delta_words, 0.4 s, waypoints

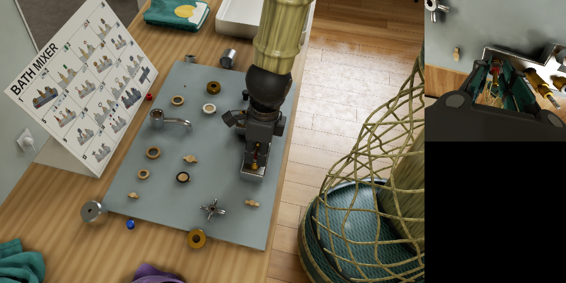R 110 707 538, 0 100 1, 26 -1 97, 24. Camera 797, 0 78 63, 100 0 0

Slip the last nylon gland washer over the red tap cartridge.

R up 1 open 13
